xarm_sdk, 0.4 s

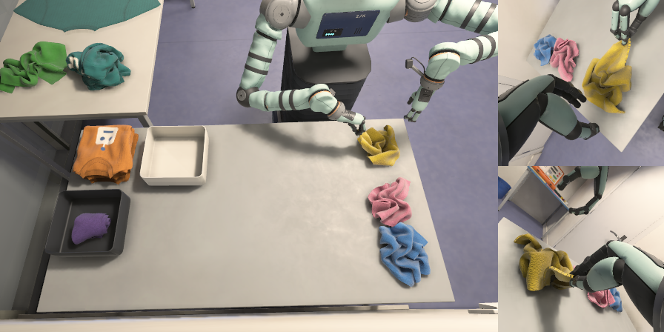R 446 30 858, 21 37 -90, 44 79 43, 0, tips 12 34 105, 19 42 106, 5 38 104. L 408 191 922, -29 8 -95, -92 25 30, 39, tips 12 -14 104, 18 -65 105, 3 -65 105. Base. Camera 995 -359 1797, -42 -1 -91, 5 100 -3
right.set_servo_cartesian([445.9, 30.1, 857.9, 154.7, 0.0, 150.9])
right.set_gripper_position(0)
right.move_thumb(11.7, 34.3, 104.9)
right.move_index(18.6, 42.3, 105.6)
right.move_middle(4.9, 37.6, 104.2)
left.set_servo_cartesian([407.8, 191.0, 921.9, 162.2, -0.2, -105.3])
left.set_gripper_position(408)
left.move_thumb(12.2, -14.0, 104.2)
left.move_index(17.7, -65.2, 105.3)
left.move_middle(3.0, -65.3, 105.3)
base.move(0.0, 0.0, 0.0)

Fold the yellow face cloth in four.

right.set_servo_cartesian([446.5, 22.3, 882.1, 157.9, 0.1, 148.0])
right.move_thumb(14.9, 55.2, 95.9)
right.move_index(16.0, 27.5, 98.8)
right.move_middle(4.5, 33.6, 102.0)
left.set_servo_cartesian([407.9, 191.1, 921.8, 162.3, -0.2, -105.3])
left.set_gripper_position(407)
left.move_thumb(12.5, -14.3, 104.2)
left.move_index(17.7, -65.4, 105.3)
left.move_middle(3.1, -64.7, 105.2)
base.move(-0.1, 0.0, 0.0)
